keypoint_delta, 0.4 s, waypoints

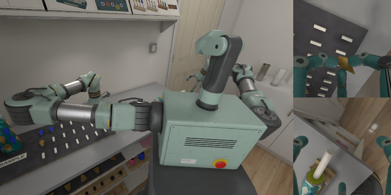R 438 523 1045, -23 93 30, 56 37 -74, 138, tips 0 -77 146, 67 39 147, -67 39 147. L -254 535 600, -1 100 0, 100 1 -3, 20, tips 0 21 133, 15 -8 132, -14 -9 132. Base. Camera 659, 3 54 84, 100 -5 0

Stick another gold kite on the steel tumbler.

R501500501497498502502501496t500500500i501501499m500500499 L615488582485499496516500508t500495497i497505498m501505498 B500500500
